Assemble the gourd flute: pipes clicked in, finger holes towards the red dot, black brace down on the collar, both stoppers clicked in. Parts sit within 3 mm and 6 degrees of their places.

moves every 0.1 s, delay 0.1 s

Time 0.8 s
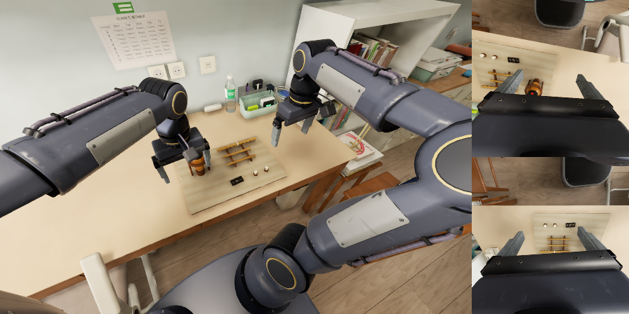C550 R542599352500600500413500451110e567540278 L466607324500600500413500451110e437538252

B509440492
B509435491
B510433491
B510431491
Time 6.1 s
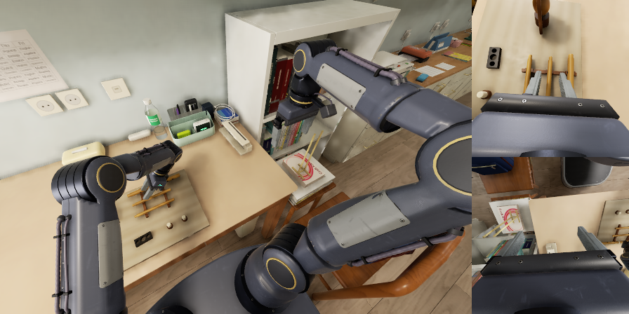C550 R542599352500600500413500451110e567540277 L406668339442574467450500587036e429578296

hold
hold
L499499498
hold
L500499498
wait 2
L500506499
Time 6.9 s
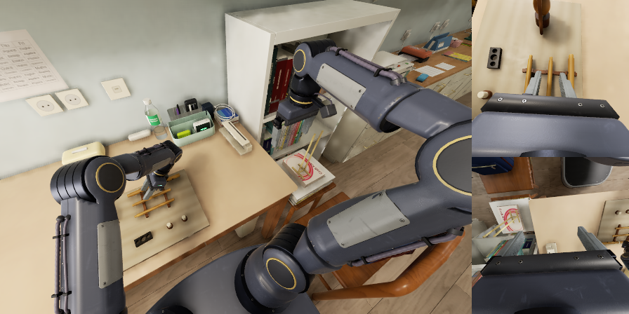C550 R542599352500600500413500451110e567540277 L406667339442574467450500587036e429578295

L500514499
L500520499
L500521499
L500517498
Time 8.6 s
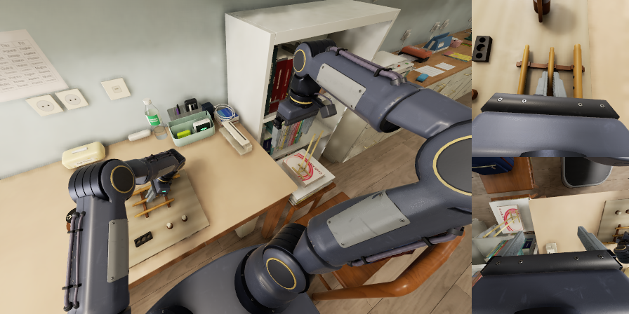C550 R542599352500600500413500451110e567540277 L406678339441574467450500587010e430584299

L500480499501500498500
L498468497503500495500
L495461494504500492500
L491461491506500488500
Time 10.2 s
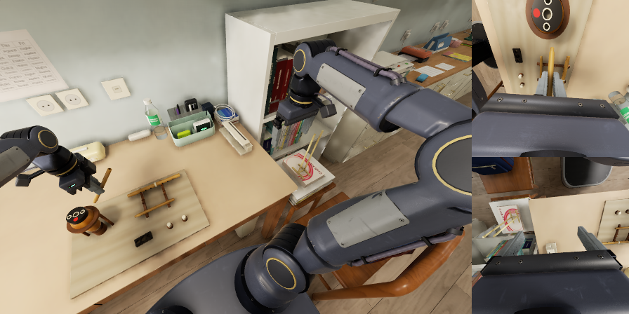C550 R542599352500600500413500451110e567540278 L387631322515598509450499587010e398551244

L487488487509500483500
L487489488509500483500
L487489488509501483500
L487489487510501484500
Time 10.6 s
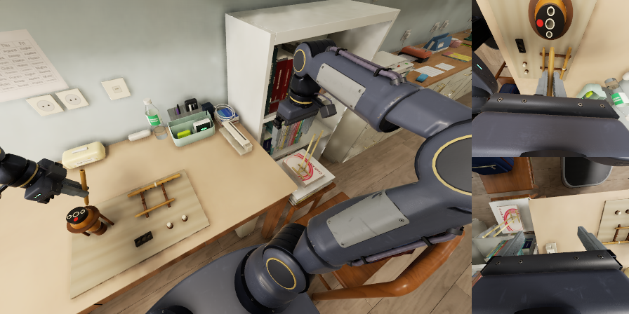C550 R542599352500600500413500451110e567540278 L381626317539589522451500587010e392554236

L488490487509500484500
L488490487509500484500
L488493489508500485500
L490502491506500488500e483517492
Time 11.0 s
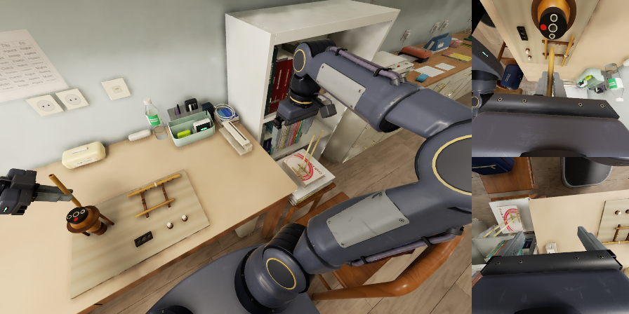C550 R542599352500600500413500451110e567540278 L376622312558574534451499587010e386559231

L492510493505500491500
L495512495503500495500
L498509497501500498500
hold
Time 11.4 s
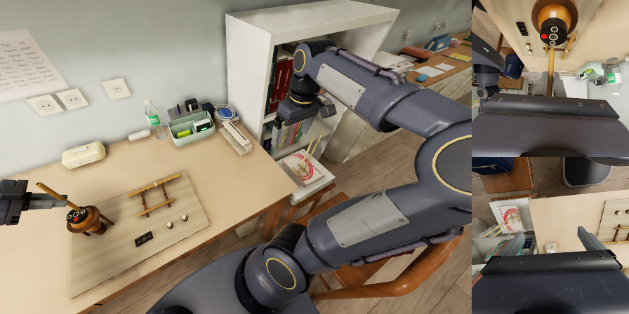C550 R542599352500600500413500451110e568540278 L373627310565567537451500587010e381564229

hold
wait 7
L501499500
hold
hold
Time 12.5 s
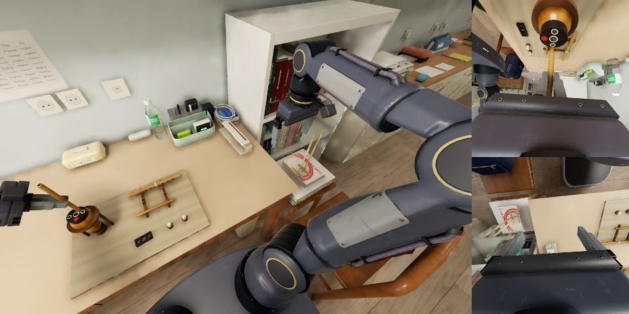C550 R542599352500600500413500451110e567540278 L373627310564567537451500587010e381564229

hold
L501500500
L501501501
L501502501
L501503500
L501504499
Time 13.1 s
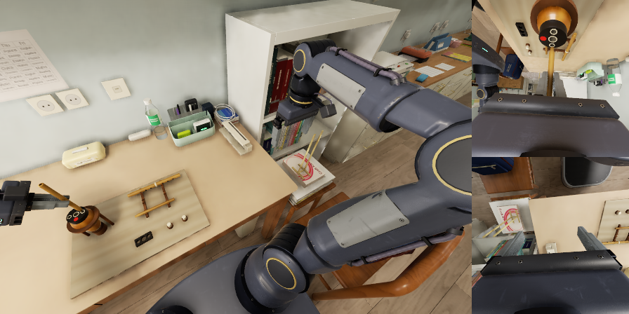C550 R542599352500600500413500451110e567540278 L373628311564567537451500587010e381565230

L501505499
L501505499
L501504499
L501504499
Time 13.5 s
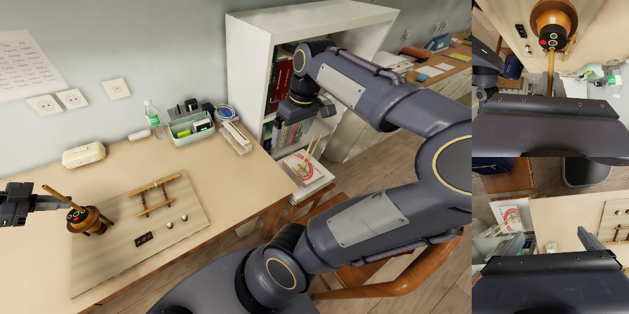C550 R542599352500600500413500451110e568540278 L374630311564567537451500587010e380565230

L501504499
L500505499
L500505499
L501499499
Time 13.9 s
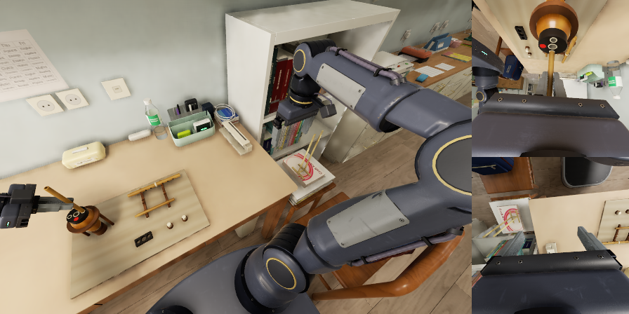C550 R542599352500600500413500451110e567540278 L374632311565567537451500587010e379566230

L500499499
hold
hold
hold
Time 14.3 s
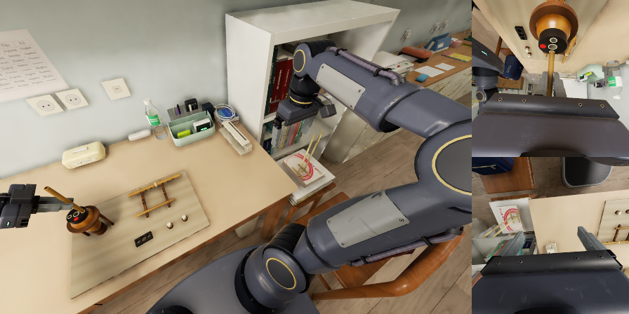C550 R542599352500600500413500451110e567540278 L374632311564567537451500587010e380566230

hold
L500502499500500501500
L500504499
L500506499499500502500
L500508499
L499510498
L499512498
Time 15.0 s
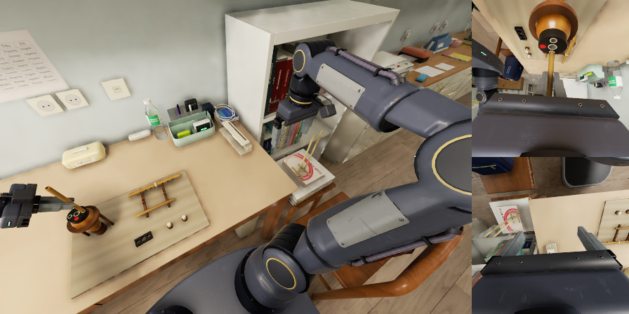C550 R542600352500600500413500451110e567540278 L373632311564567537451499587010e379566230

hold
hold
hold
L499506498499499501500
L499501498499499500526
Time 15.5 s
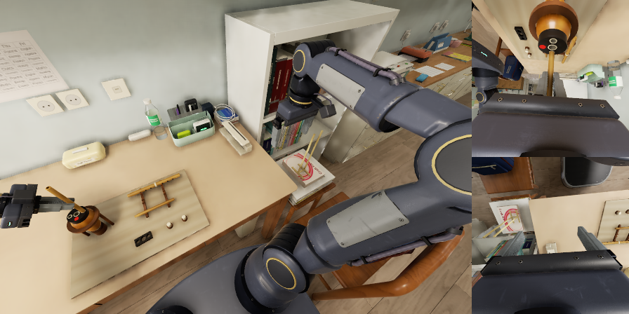C550 R542600352500600500413500451110e567540278 L373632311564567537451499587010e379566230

L499500499500500500500
L500500499
hold
hold
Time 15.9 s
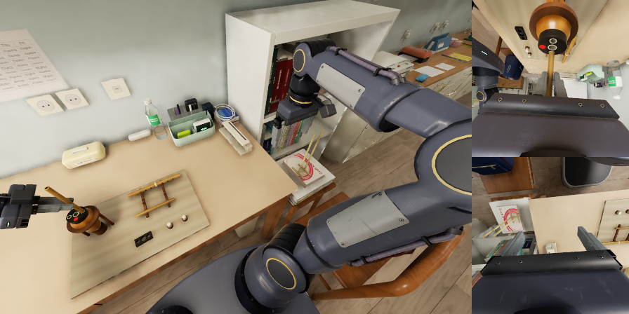C550 R542599352500600500413500451110e567540278 L373632311565567537451500587027e379566230

hold
hold
hold
L495493496
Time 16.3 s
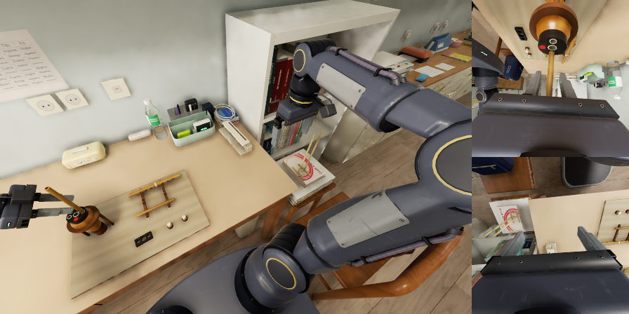C550 R542599352500600500413500451110e567540278 L374632311564567537451500587036e380566230

L489487492
L484481484499500502500
L484479475498500504500
L495487462495500508500
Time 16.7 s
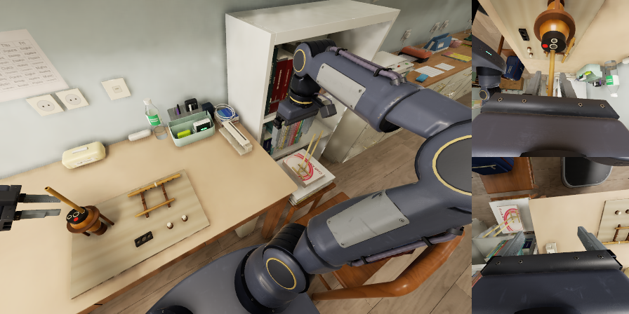C550 R542599352500600500413500451110e568540278 L367625302561571536450499587036e382563227

L510499454493500512500
L519505453492500515500
L522508458491500516500
L524511471491500516500
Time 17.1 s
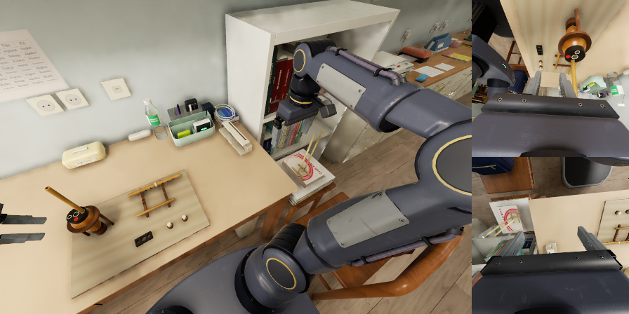C550 R542599352500600500413500451110e567540278 L374627285546584527450499587036e397549217

L527513486491500516500
L531517499490500516500
L533518509491500516500
L533518514491500516500
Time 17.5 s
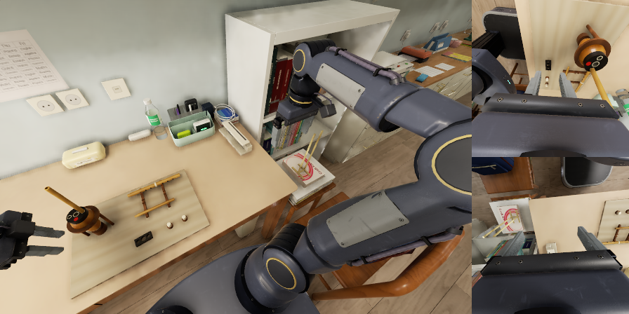C550 R542599352500600500413500451110e567540278 L386634284525596515450500587036e408542215

L533518515491500516500
L531519518491500516500
L527518521491500516500
L521517527491500515500
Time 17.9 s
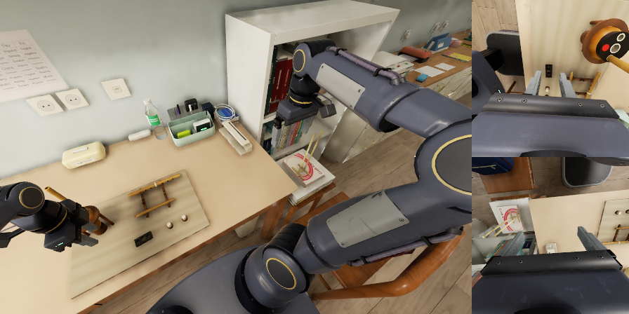C550 R542599352500600500413500451110e567540278 L400643293498600499451500587036e405544224

L515516534492500515500
L508515541492500516500
L502513545492499516503
L498512547492499515500
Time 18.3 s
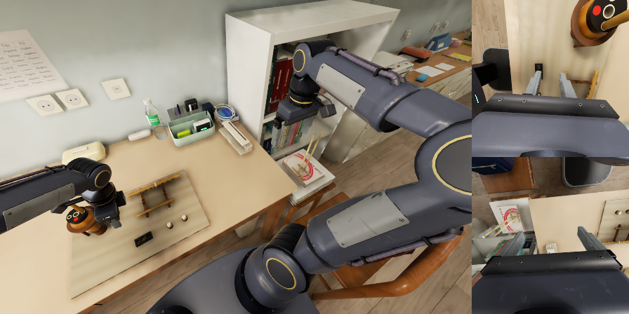C550 R542599352500600500413500451110e567540278 L403650312475596486451500587036e401552251

L497512548492500514500
L495511548493500514500
L495511548493500514500
L495512547493500514500
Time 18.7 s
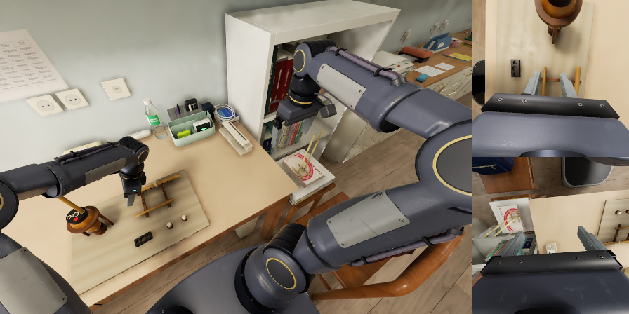C550 R542599352500600500413500451110e567540277 L401655333456586475451500587039e408565277

L495515546493500514500
L495520539494500511500
L496523529495500508500
L496521519497500506500
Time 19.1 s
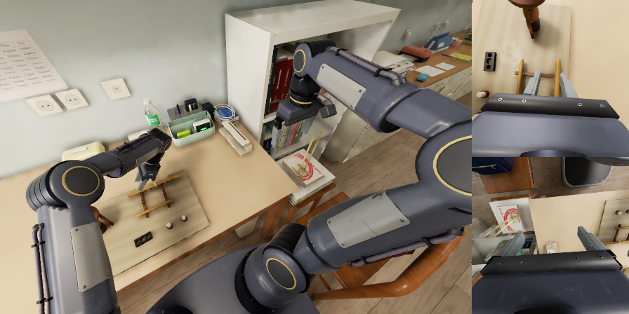C550 R542599352500600500413500451110e567540277 L400662347445577468450500587039e421584296

L497515511499501504500
L497507504
L499503501500500500500
L499500499
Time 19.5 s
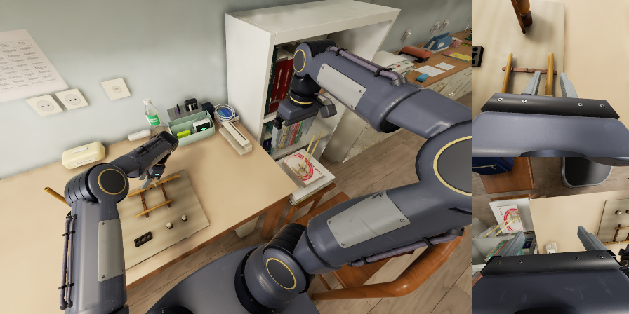C550 R542599352500600500413500451110e567540277 L399667351442574467451500587039e424590300

hold
hold
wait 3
L499499498
hold
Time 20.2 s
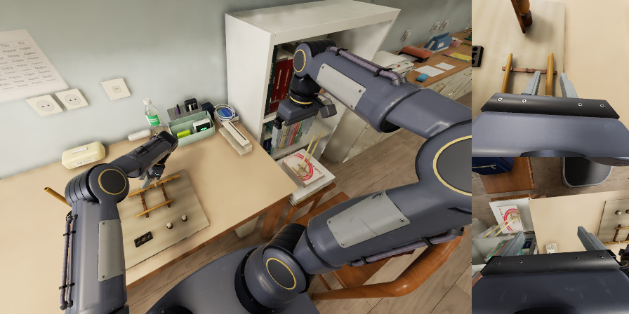C550 R542599352500600500413500451110e567540277 L399667351442574467451500587039e423590299

L499500499
hold
L499501499
L499506499
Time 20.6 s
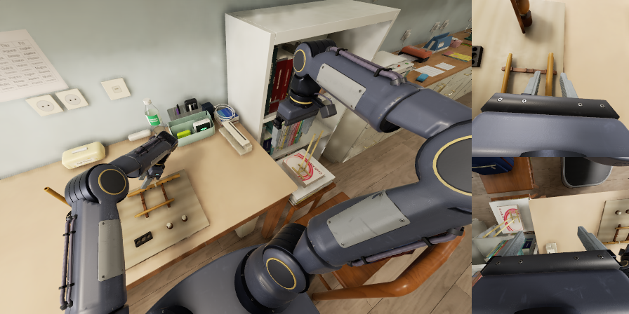C550 R542599352500600500413500451110e567540277 L399667351442574467450500587039e423590300

L499513498
L500520498e497515504
L500521499
L499517499
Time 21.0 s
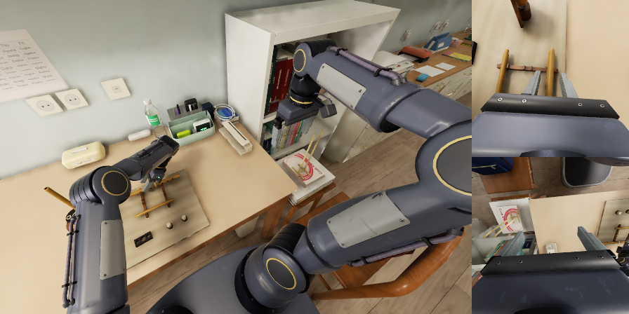C550 R542599352500600500413500451110e567540277 L399675351442574467450500587039e423595301

L499512499
L500506499
hold
hold
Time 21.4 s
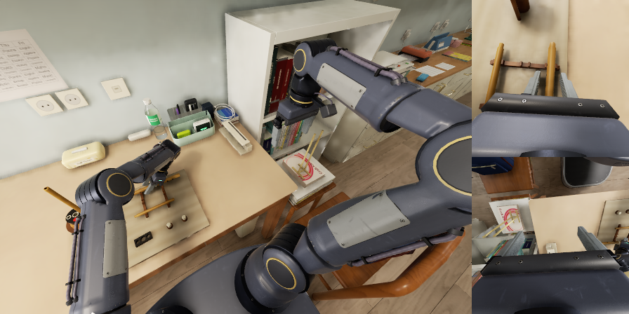C550 R542599352500600500413500451110e567540277 L399678351442574467450500587039e423597302

L500499499500500500461
hold
hold
hold
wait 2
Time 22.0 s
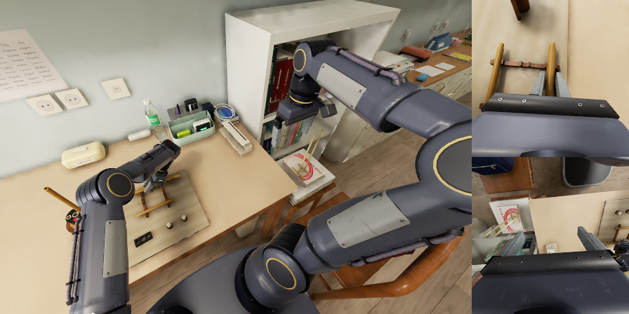C550 R542599352500600500413500451110e567540277 L399678351442574467450500587016e423597302

hold
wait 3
L499490499500500499500
L500480498501500498500
L501470493503500496500
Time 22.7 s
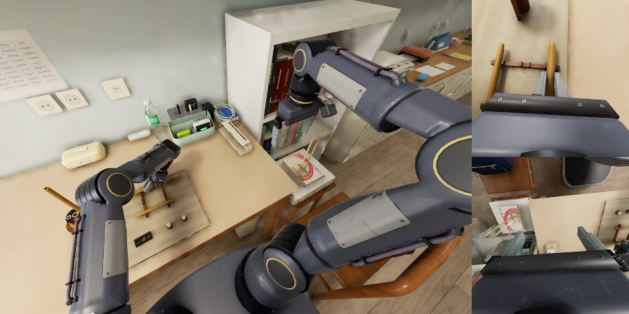C550 R542599352500600500413500451110e567540277 L399675351442575467450500587015e422594300

L502464486504500493500
L503466474506500489500
L506473464508499485500
L507477459509499483500
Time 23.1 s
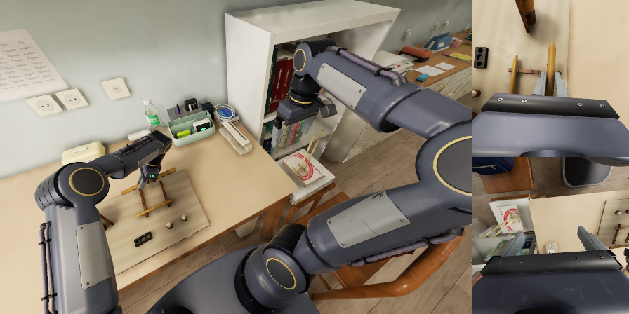C550 R542599352500600500413500451110e567540277 L400662343452583473451500587015e412575287

L507478459509499483500e466461447
L507478459509500483500
L507478460509500484500
L507478459509499484500
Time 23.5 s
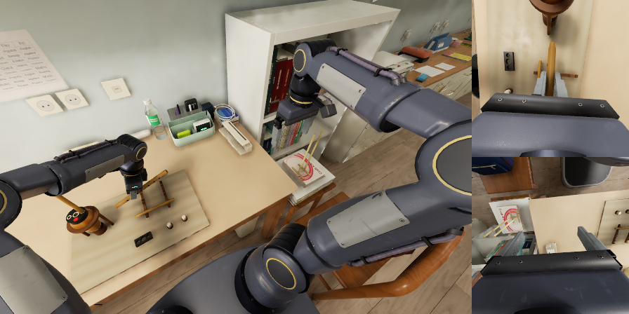C550 R542599352500600500413500451110e567540277 L403652326474596486450499587015e401559263

L507477459509499483500
L506477461509500483500
L504478463509500483500
L499479466509500483500
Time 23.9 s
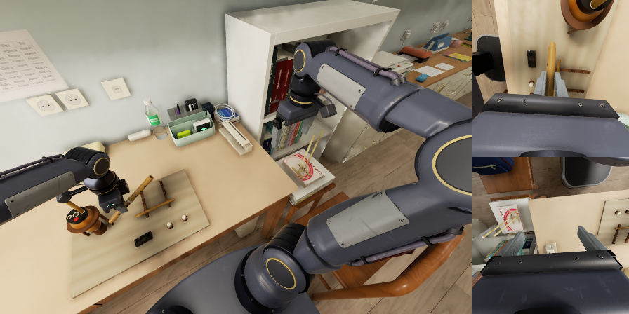C550 R542599352500600500413500451110e567540278 L406643309497600500450499586015e399549236

L493480469509500483500
L486482474509500483500
L481483478509500483500
L476484482509500484500
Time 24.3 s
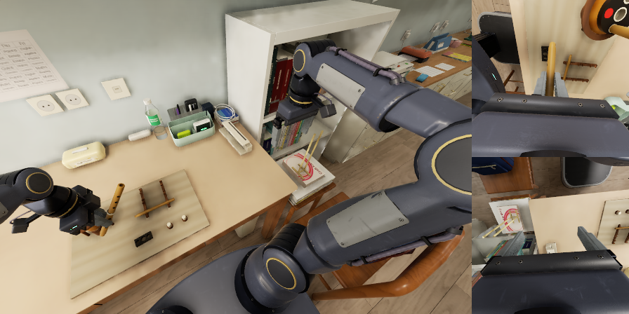C550 R542599352500600500413500451110e567540278 L402635297522597513449500586015e403544219

L471485484510500484500
L471486485510500484500
L471485485509500484500
L469485485509500484500
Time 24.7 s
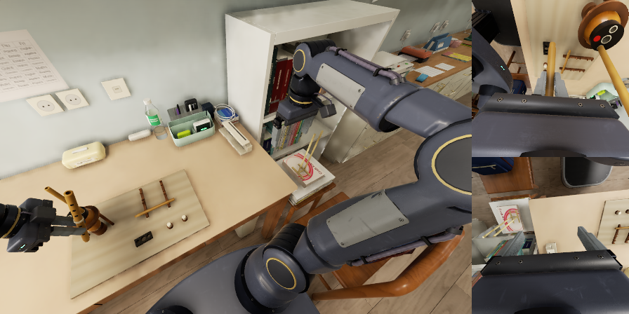C550 R542599352500600500413500451110e567540278 L389627290547584528449499586015e401546214

L469486489509500484500
L467488504508500486500
L466490521506500489500
L470495535503500494500
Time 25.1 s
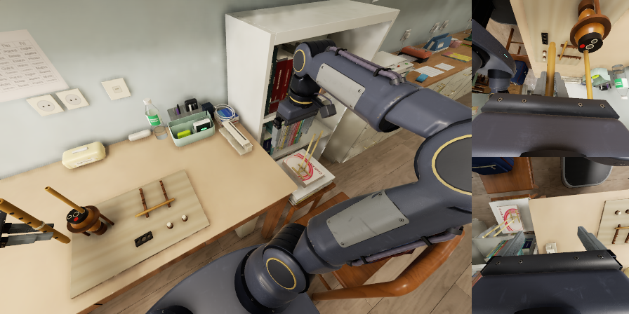C550 R542599352500600500413500451110e567540278 L376623289561570537449500586015e388556215

L477499542
L489502537501499500500
L499504527
L504505515
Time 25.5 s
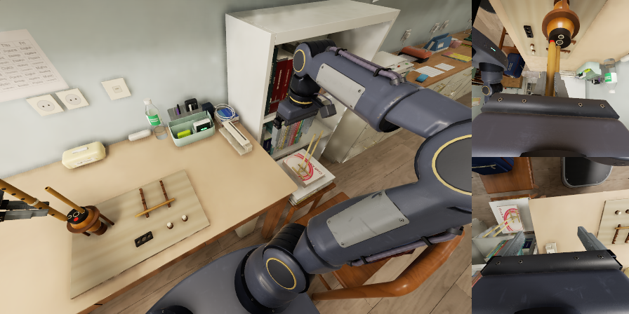C550 R542599352500600500413500451110e568540277 L368623305564566539449500586015e380566225

L504505506
L503502501
hold
hold
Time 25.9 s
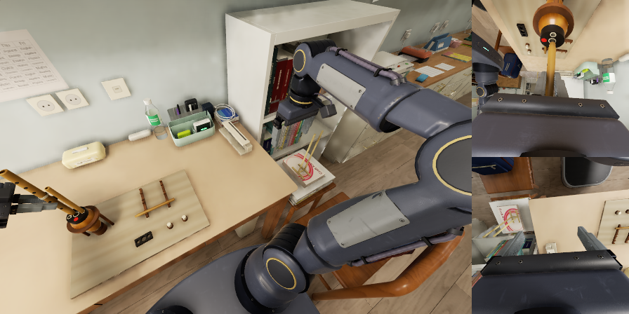C550 R542599352500600500413500451110e568540278 L369624308564567539448500585015e379566226

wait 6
L502499500
hold
hold
hold
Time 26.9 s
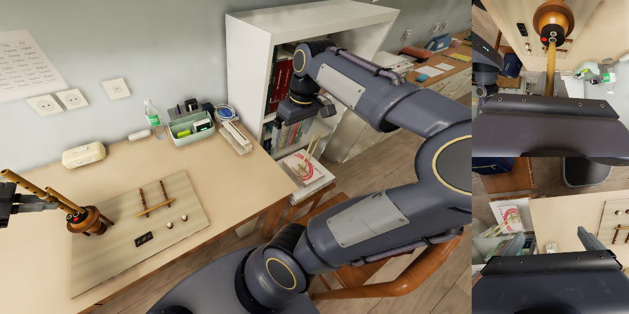C550 R542599352500600500413500451110e567540278 L369624308564567539448500586015e379566226

hold
L501501499
L501502499
L501503499499500500500
L501503499
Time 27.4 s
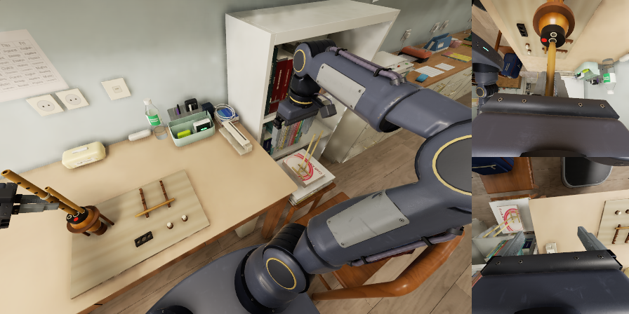C550 R542599352500600500413500451110e567540278 L369625308564567538448500585015e379566226

L501504500
L501504500
L500504499
L500504499e497504498
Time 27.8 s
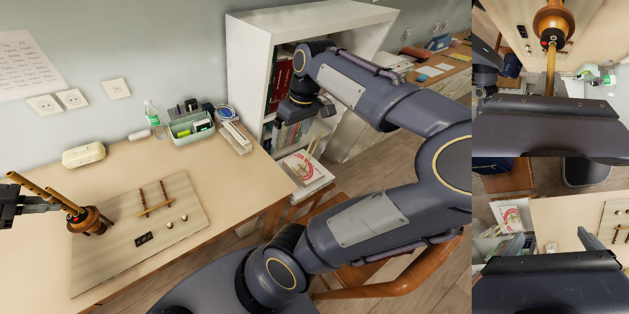C550 R542599352500600500413500451110e567540278 L369628308564567538448500586015e379567226

L501504499
L501504499
L501504499
L501504499
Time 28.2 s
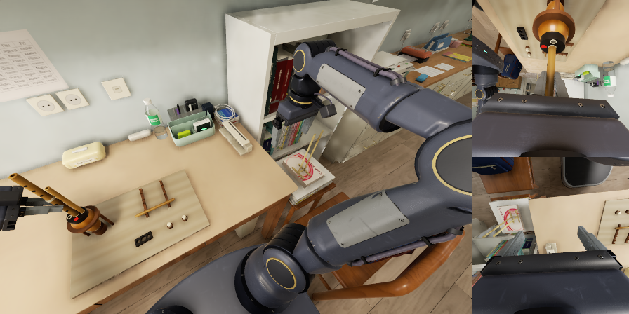C550 R542599352500600500413500451110e567540278 L369629308564567538448500586015e378568226

L501499499
hold
hold
hold
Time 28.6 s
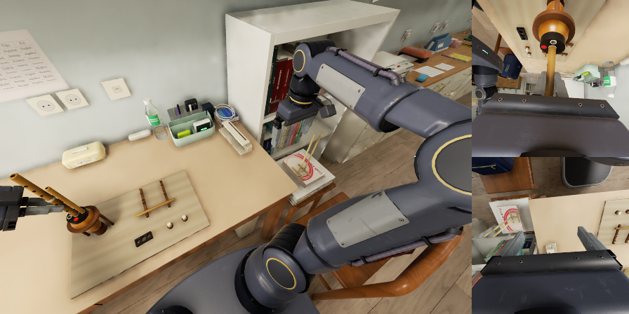C550 R542599352500600500413500451110e567540278 L370629308564567538448500586015e378568226

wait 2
L500502499
L500504499500500501500
L500506499
L500508499499500501500
L500510499
L500512499499500502500
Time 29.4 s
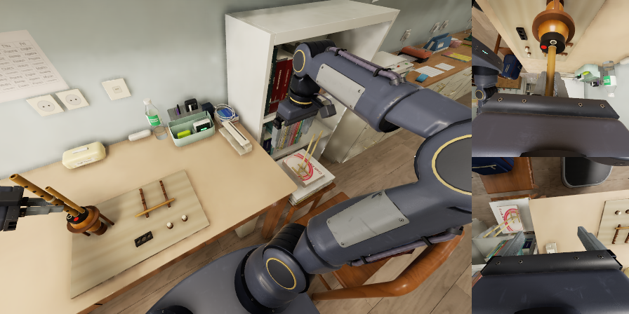C550 R542600352500600500413500451110e567540278 L369630308564567539448500586015e377568226

hold
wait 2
L500506499499500501500
L500501499499500500526
L500500499
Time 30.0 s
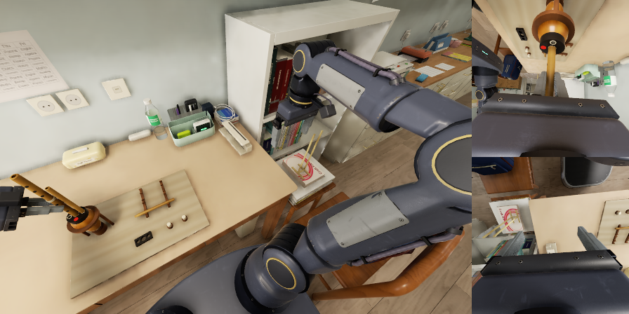C550 R542600352500600500413500451110e567540278 L369630308564567539448500586015e377568226

L501500499
hold
hold
hold
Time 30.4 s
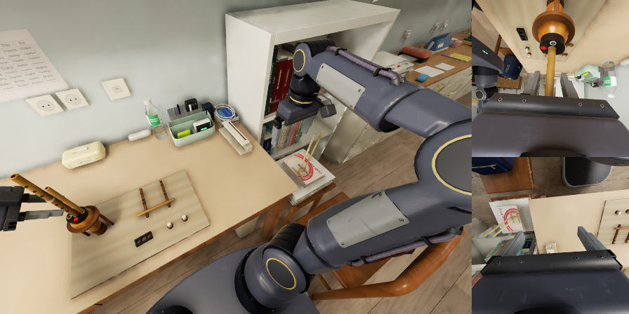C550 R542599352500600500413500451110e567540278 L369630308564567538448500586041e378568226

hold
hold
L495493496
L489486491
L485480482499500502500
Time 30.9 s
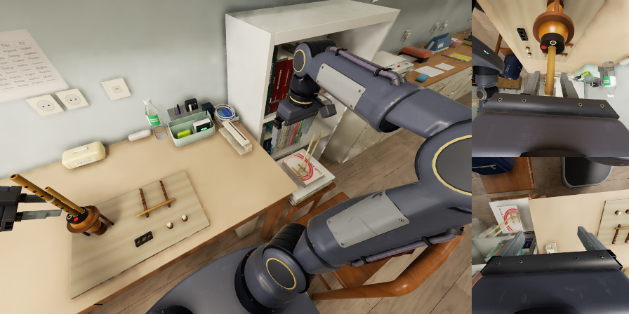C550 R542599352500600500413500451110e567540278 L367627306563567538448500586041e378568225

L487480473498500504500
L502488462495500509500
L518499455492500513500
L527506457491500516500
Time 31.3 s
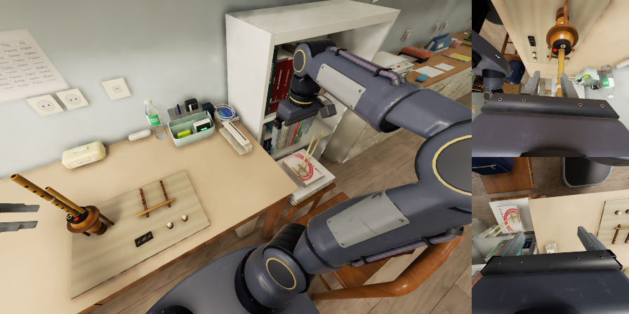C550 R542599352500600500413500451110e567540278 L369623289552579532448500585041e388557217

L529509466491501516500
L531512479490501516500
L532515492490500516500
L533517504490500516500
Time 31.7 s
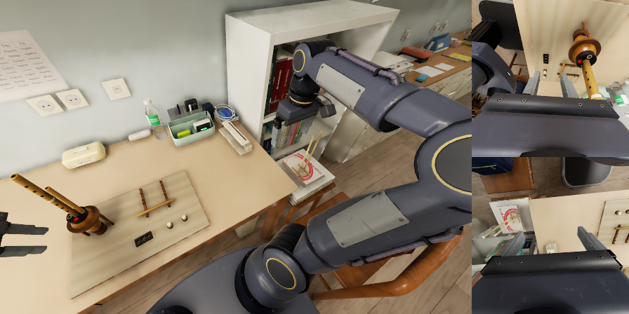C550 R542599352500600500413500451110e567540278 L380628282534592521448500586041e405544213

L534519511490501517500
L534519515491501516500
L534519516491500516500
L532519518491500516500
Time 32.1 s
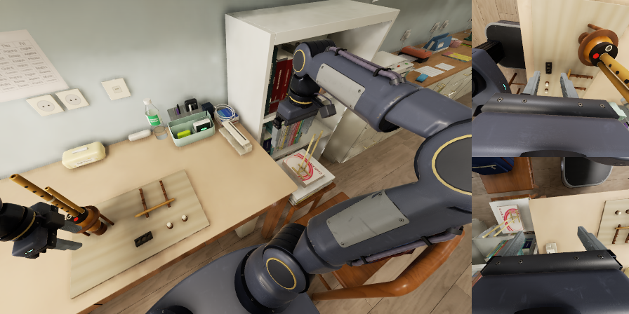C550 R542599352500600500413500451110e567540278 L396637289507600505449500586041e407543217

L528519519491500516500
L524519521490500516500
L519518525491500516497
L515517529491500517500
